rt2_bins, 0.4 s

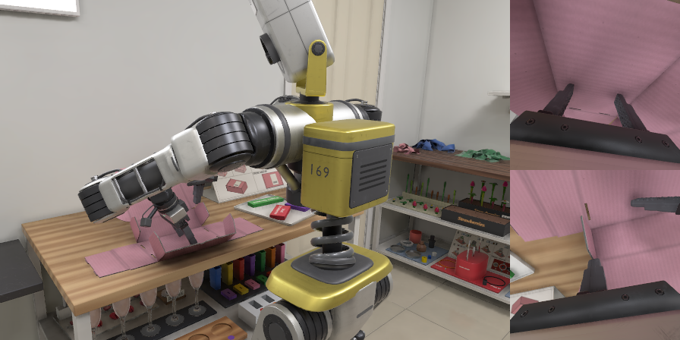R 557 -53 89, 25 -1 -97, 6 100 1, 0. L 456 55 18, -4 -45 -89, 100 -10 0, 75. Base. Camera -508 647 505, 72 -65 -24, -67 -74 1

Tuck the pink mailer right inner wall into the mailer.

0 100 130 128 127 125 128 255 128 128 128 128 128 128 80 128 128 128
